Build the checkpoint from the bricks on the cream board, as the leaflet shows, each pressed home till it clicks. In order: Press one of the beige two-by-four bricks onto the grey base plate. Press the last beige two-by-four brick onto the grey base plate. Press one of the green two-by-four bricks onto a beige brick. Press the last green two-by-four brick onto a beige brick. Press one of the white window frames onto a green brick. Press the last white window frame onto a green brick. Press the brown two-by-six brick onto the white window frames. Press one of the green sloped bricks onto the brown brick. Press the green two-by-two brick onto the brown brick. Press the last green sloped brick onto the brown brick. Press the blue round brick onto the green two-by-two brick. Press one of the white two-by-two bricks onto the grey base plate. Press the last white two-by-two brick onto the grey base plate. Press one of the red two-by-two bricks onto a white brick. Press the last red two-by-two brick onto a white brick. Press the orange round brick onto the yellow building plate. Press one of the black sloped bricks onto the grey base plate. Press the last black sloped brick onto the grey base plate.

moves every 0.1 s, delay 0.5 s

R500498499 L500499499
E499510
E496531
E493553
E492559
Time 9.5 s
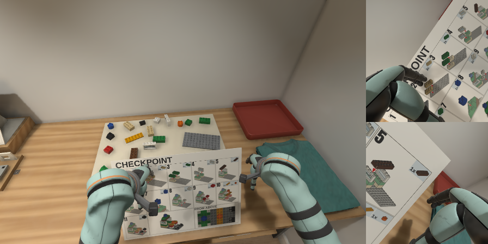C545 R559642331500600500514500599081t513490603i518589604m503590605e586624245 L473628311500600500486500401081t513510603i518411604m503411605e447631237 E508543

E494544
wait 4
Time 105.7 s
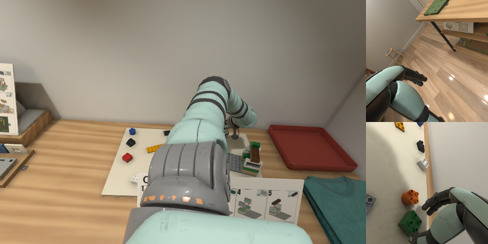C540 R556653414513598516421500562043t513512604i520567605m505567605e526565360 L426633197505600499599495489081t513510603i518411604m503411605e501633173 E416538

R499496499t500504500i500496500m500496500
R500484499t499500500i500501500m500501500
R500469498t500505499i499498500m500499500
R501454496500499500500t501511498i499496499m500496499
R503443493500498500500t501515497i499493499m500493498
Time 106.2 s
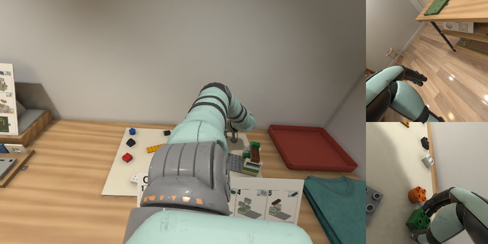C540 R556656414513598516421500562031t513517604i520560605m505561605e527567359 L426633197505600500599495489081t513510603i518411604m503411605e501633173 E416538

R511442483500495500500
R519449471499491500500t501514496i499491498m500492497
R527464459499488500500
R534478451499486500500
R537489448500484501500m499492498
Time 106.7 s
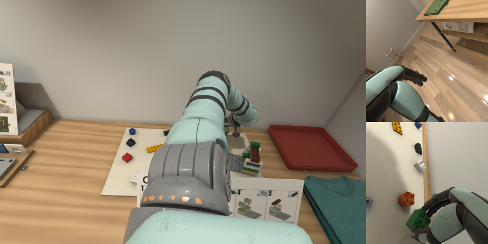C540 R556641413513598517421500561028t513519604i520560605m505560605e523552360 L426633197505600499599495489081t513510603i518411604m503411605e501633172 E416538

R537496448500484501500e527521495
R533504453499487500500e527523494
R526511462499489500500
R515514476500493500500
R505515490500497500500
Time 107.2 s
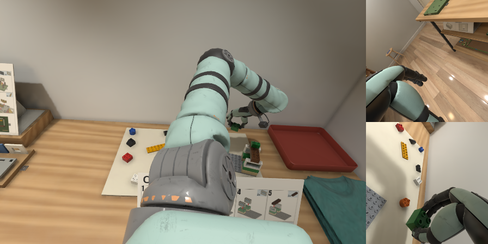C540 R570621394510598519410501544027t513520604i520559605m506559605e528547359 L427633197505600499599495489081t513510603i518411604m503411605e501633173 E416538

R500509497
hold
hold
hold
R500499501500500501500
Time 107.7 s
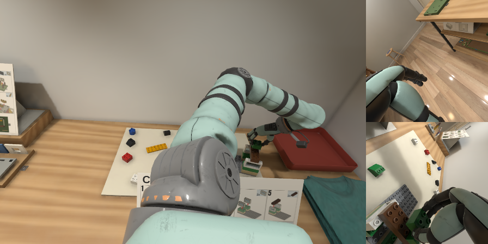C540 R583626375505598521403500526027t513519604i520559605m505559605e538556356 L426633197505600500599495489081t513510603i518411604m503411605e500633173 E416538

R500501502499499502500
R500501501
R500501500
R499501499
R499501499
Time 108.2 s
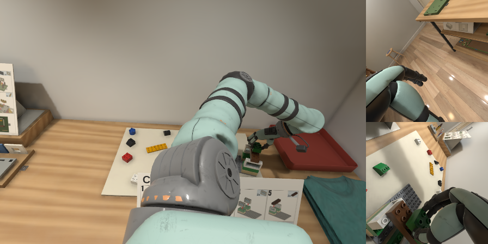C540 R583628375505598520403499525027t513519604i520559605m505559605e539557356 L426633197505600500599495489081t513510603i518411604m503411605e501633173 E416538

R499500499
hold
hold
R499502499t502524493i499488497m500489496
R499506499t504534486i498483494m500484493
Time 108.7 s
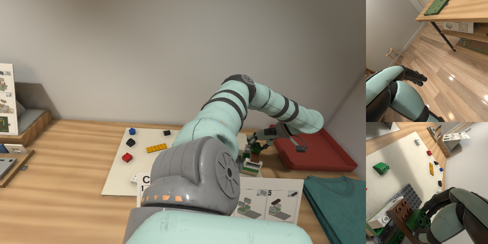C540 R583630376503598520403498524027t513519604i520559605m505559605e540559355 L426633197505600499599495489081t513510603i518411604m503411605e501633173 E416538

R499508499i498482494
R500509499t504534486m499484494
hold
R499507499t505534485
hold
hold
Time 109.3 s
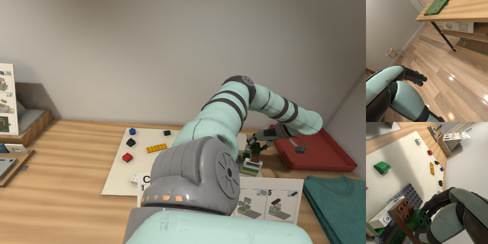C539 R584631376504598520403499524026t512520604i519558605m506558604e541560356 L427633197505600500599495489081t513510603i518411604m503411605e501633173 E416538

R499503499500500500500t502518495i500491498m500492498
R499499499t500500501i500499500m500499500
R499498499t500499500i500501500m500501500
Rt500499500i500502500m500501500
R500498498t500499500i500502500m500502500
R500496498t500498500i500503500m500503500
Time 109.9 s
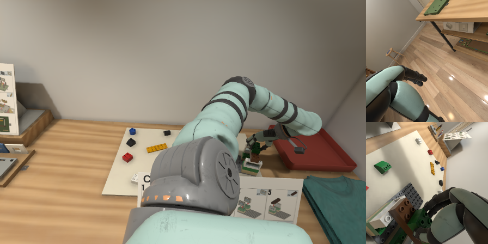C539 R584631376504598520403499525026t511520604i519558605m504558604e540559356 L427633197505600500599495489081t513510603i518411604m503411605e501633173 E416538

R499488499t501494500i500507500m500507500
R496481497500499500500t501497500i500504500m501505500
R484485487497497500500t501495500i501505500m501505500
R471494477495496501500t500498500i501502500m501502500
R462508471493494501500t500498500
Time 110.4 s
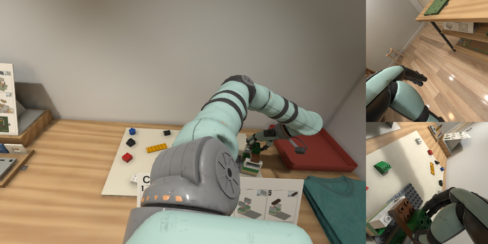C540 R583631375504598520403499525032t511517604i519561605m504561605e540559355 L426633197505600500599495489081t513510603i518411604m503411605e500633173 E416538

R459520468492493501500
R459526468491493501500
R461528470491494501500
R467527474493495501500
R474524479494495501500
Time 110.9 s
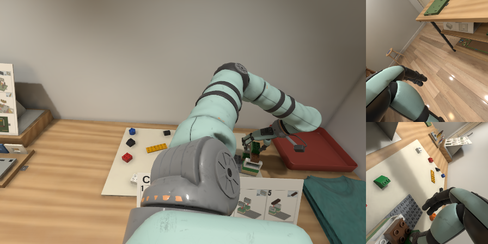C540 R573628367503599514402500519043t512512604i520567605m505567605e532550358 L426633197505600499599495489081t513510603i518411604m503411605e501633173 E416538

R484519487
R493514494
R497507498
R499501499
R500499499
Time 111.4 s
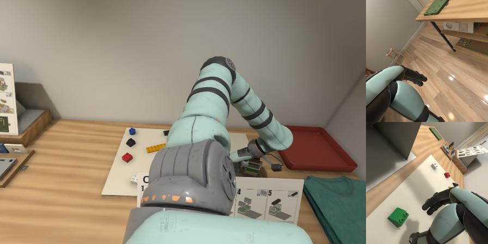C540 R554643352500600502400500508044t512511604i520567605m506567605e526550360 L427633197505600499599495489081t513510603i518411604m503411605e501633173 E416538

hold
hold
hold
R499505499
R499512498500501500500
R499515499
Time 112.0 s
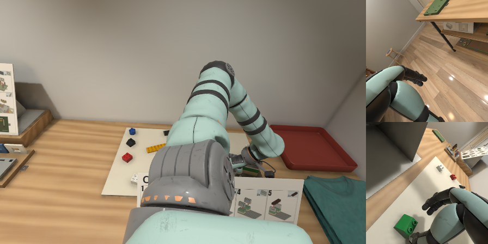C540 R552647350500600500400500508044t512511604i520567605m506567605e526552360 L426633197505600500599495489081t513510603i518411604m503411605e501633173 E416538

R499515499500501500500t500503500i500497500m500498500e502515500
R499512499t500506500i500495500m500495500e501514500
R499507499
Rt500505500i500495500m500496500
R499500499t500504500i500495500m500496500
Rt500504500m500496500
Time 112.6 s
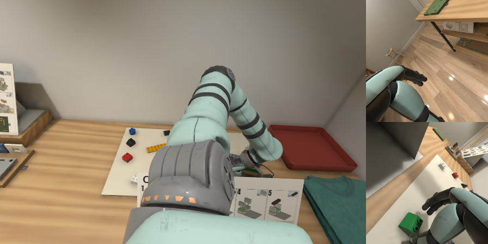C540 R552653350500600500400500509044t512511604i520567605m506567605e527558360 L426633197505600499599495489081t513510603i518411604m503411605e501633173 E416538

R500496500t500501500i500496500m500496500
R500486500i500499500m500501500
R500473499t501507499i500498500m500498500
R502459500t501513497i499496499m500496499
R507449504500501500500t502516496i499493498m500493498
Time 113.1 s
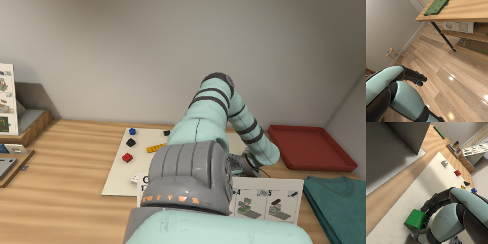C540 R552656350500600500400500509030t512518605i520560605m506561605e527560360 L426633197505600499599495489081t513510603i518411604m503411605e501633173 E416538

R520450511499503500500
R532458519499505501500i499491498m499492497
R542469526500507501500
R547480528500508500500t501514497m499492498
R544490525500507500500m500493498
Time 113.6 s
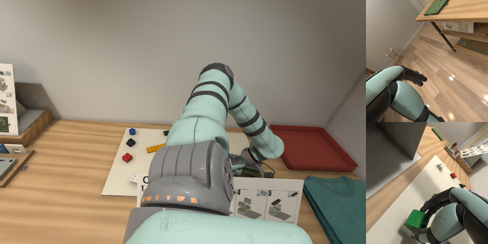C540 R553643351501600500400500509028t512520604i520560605m506560605e524548360 L426633197505600499599495489081t513510603i518411604m503411605e501633172 E416538

R537497521501506500500
R523504513
R510508505501503499500
R503506501501502499500
hold
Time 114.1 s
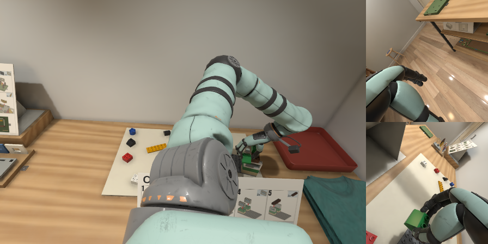C540 R573625363500600499402500520027t513520604i520559605m505559605e534552358 L426633197505600500599495489081t513510603i518411604m503411605e501633173 E416538

R499499499
hold
hold
R499499501500500501500
R499500503499499501500
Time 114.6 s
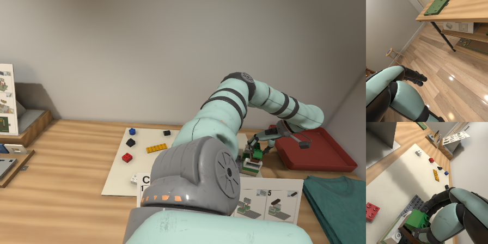C540 R582628368500600499403500526027t513519604i520559605m506559605e540557355 L426633197505600500599495489081t513510603i518411604m503411605e500633173 E416538

R499501502
R499501500
R499501499t500516496
R499502499
hold
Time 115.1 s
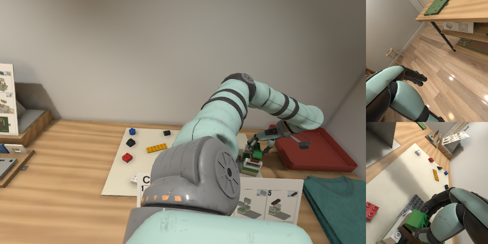C540 R582629369499600499403500525027t513519604i520559605m506559605e540558355 L426633197505600499599495489081t513510603i518411604m503411605e500633173 E416538

hold
hold
R499503499t501519495i499490498m499492498
R499507499t503530489i499485496m499487495
R499510499t503535485i498482494m499484493
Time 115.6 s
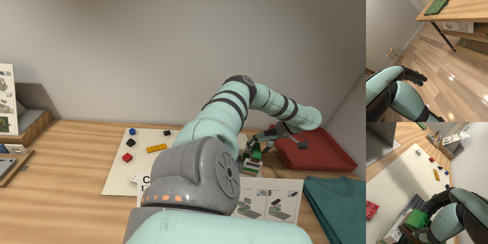C539 R582630370499600499403500525027t512519604i520559605m506559605e540559355 L426633197505600500599495489081t513510603i518411604m503411605e501633173 E416538

R499510499i498482494m500484494e502511500
R500510499t504535485
hold
hold
hold
R499504499t502519495i499491498m499492498
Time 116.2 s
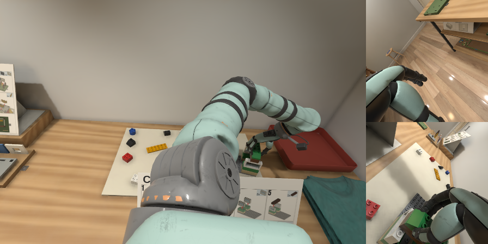C539 R582631370500600499403500525025t512520604i520558605m505558604e541561356 L427634197505600500599495489081t513510603i518411604m503411605e501633173 E416538

R499499499500500500500t499500500i500499500m500499500
R499499499t500499500i500501500m500501500
Rt500499500i500502500m500501500
R500498498t500499500i500502500m500502500
R499495498t500498500i500503500m500503500
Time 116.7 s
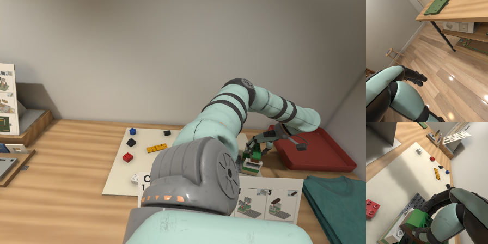C539 R582631370500600499403500525026t512520604i520558605m506558604e541561356 L427634197505600500599495489081t513510603i518411604m503411605e501633174 E416538

R497488499t500494500i500506500m500507500
R492481502500501500500t500497500i500503500m500504500
R476482509499504500500t501496500i500505500m500505500
R458487515498506501500i500503500m500502500
R447493519498508501500
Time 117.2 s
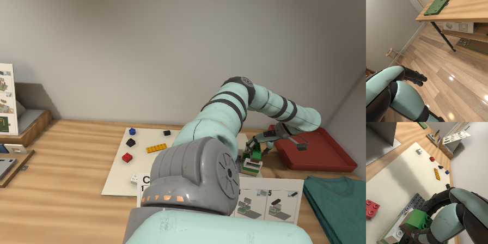C540 R582631369500600499403500525032t512517605i520561605m506561605e540560355 L426633197505600500599495489081t513510603i518411604m503411605e500633173 E416538

R443499521498509501500t500499500
R442502522497509501500
R442504522497508501500
R443505521498509502500
R444505521498509502500
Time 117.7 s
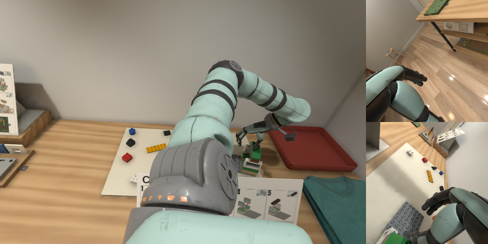C540 R566624375499600497406500534043t513512605i520567605m506567605e526548359 L426633197505600499599495489081t513510603i518411604m503411605e500633173 E416538

R443506521498509501500
R443506521498509501500
R443506521498509502500
R444507521499508502500
R444508521499508501500
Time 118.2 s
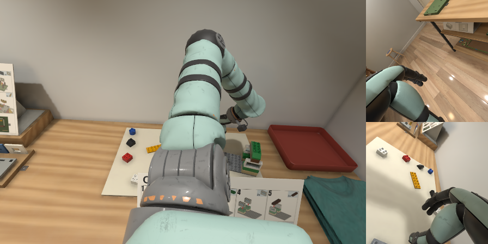C540 R534628388496600493413500549043t513511605i520567605m506567605e514532358 L426633197505600499599495489081t513510603i518411604m503411605e501633173 E416538

R444508521499509501500
R444508521499509502500
R444508521499509502500
R444509521499509502500
R444510521499509502500
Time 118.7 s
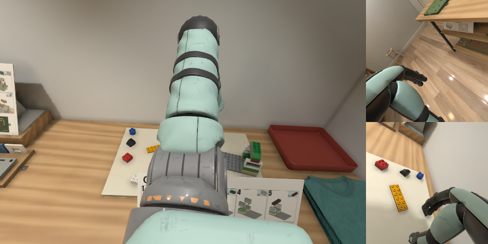C540 R502633400492599490423500563043t513511605i520567605m506567605e511528356 L427633197505600499599495489081t513510603i518411604m503411605e501633173 E416538

R445510521499509501500
R448511521499509501500
R453511519500508502500
R459511515501506502500
R472511509501504501500
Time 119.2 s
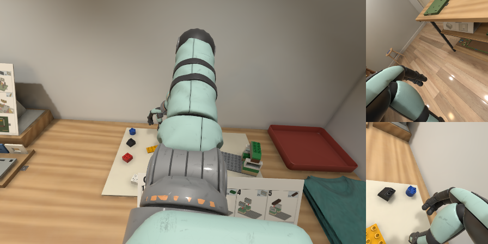C540 R471638412487598488435501576043t513511605i520567605m506567605e510537360 L427633197505600499599495489081t513510603i518411604m503411605e501633172 E416538

R486511504
R496507500
hold
hold
hold
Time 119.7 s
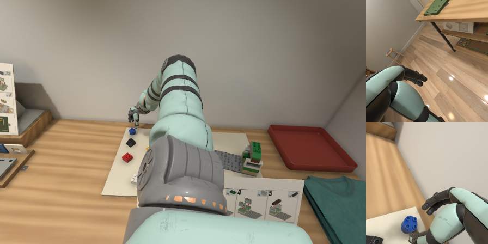C540 R448645421482598488446500584043t513511605i520567605m506567605e499553362 L427633197505600499599495489081t513510603i518411604m503411605e501633172 E416538

hold
hold
R501498499
R502498499
hold
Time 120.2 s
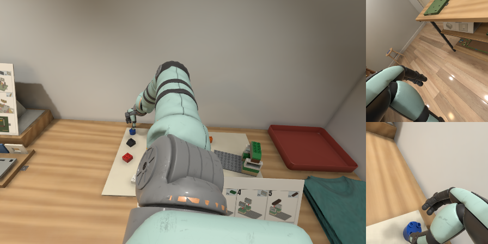C540 R446647421483598489446500584043t513511605i520567605m506567605e498555362 L427633197505600499599495489081t513510603i518411604m503411605e501633172 E416538

hold
R501498499
hold
R501502499
R501509499500499500500
R501513499500498500500
R500515498
R500513499t500505500i500495500m500496501
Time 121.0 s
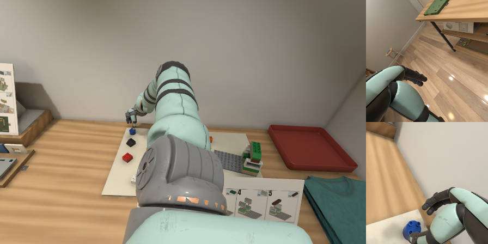C540 R447647421483598489446500584043t513511605i520567605m506567605e498555362 L427633197505600499599495489081t513510603i518411604m503411605e501633172 E416538

R501508499
R500504498t500505500i500495500m500495500
Rt500505500i500495500m500494500
Rt500504500i500495500m500494500
R501498499t500504500i500495500m500495500
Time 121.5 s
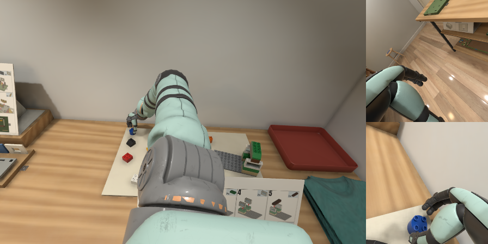C540 R447655421483598488444500583042t513512605i520566605m506566605e497562362 L427633197505600499599495489081t513510603i518411604m503411605e501633172 E416538

R503492499500499500500t500500499i500495500m500499500
R505481498500498500500i500495500
R517474494500494500500t500506499i499499500m499496499
R536472487500487500500t501514498i499497499m499494498
R549474483499482500500t501518496i499495498m499492497
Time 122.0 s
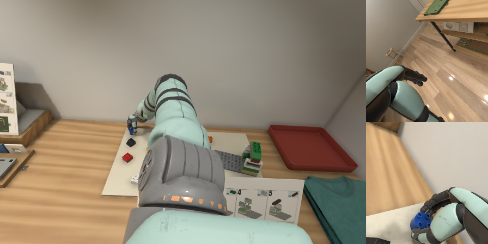C540 R447656421483598488444500583029t513518605i520558605m506559606e497564362 L427633197505600499599495489081t513510603i518411604m503411605e501633172 E416538

R554477481499480501500i499494498
R555481480500479501500i499492498m500491497
R556483480500479500500
R557485480499479500500
R557485480499478500500
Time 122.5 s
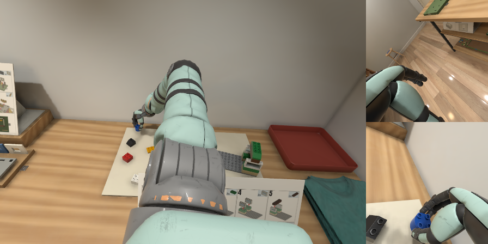C540 R461645417486598486431500572026t513520604i520557605m505558605e508550362 L427633197505600499599495489081t513510603i518411604m503411605e501633172 E416538

R558486480499478500500
R559487480498479500500
R559487480499479500500
R558487480499478500500
R558487479499478499500
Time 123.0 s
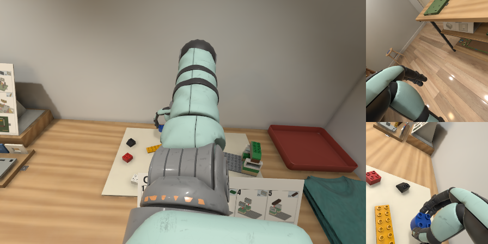C540 R491636407492598482408499539025t513520604i520557605m505558605e513539360 L427633197505600499599495489081t513510603i518411604m503411605e501633172 E416538

R558488479499479499500
R557488480499479500500e514517501
R558489479499478500500e517517499
R557490479499478500500
R558489479499479499500
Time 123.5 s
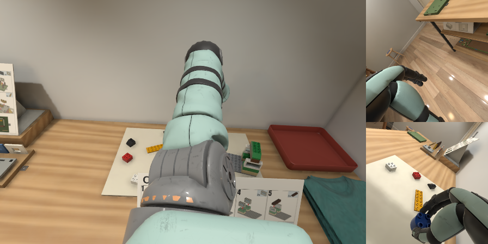C540 R523630396500598480400500500025t513520604i520557605m505558605e517542360 L426633197505600500599495489081t513510603i518411604m503411605e501633172 E416538

R558489479500479499500
R557490479500478499500
R553492480499480499500
R546494483499483500500
R535499487500487500500
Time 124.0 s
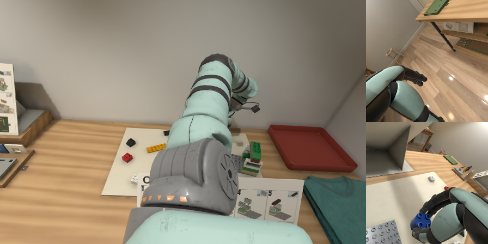C540 R554624386508598481408500460025t513520604i520557605m505558605e527549359 L426633197505600500599495489081t513510603i518411604m503411605e501633172 E416538

R521505491500492499500
R510505495500496499500
hold
R499499499
hold
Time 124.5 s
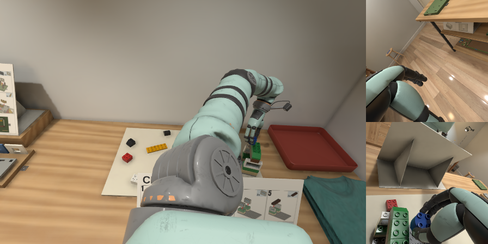C540 R581622377513598485427499432025t513520604i520557605m505558605e541556355 L426633197505600500599495489081t513510603i518411604m503411605e500633172 E416538

hold
hold
hold
R497498499
hold
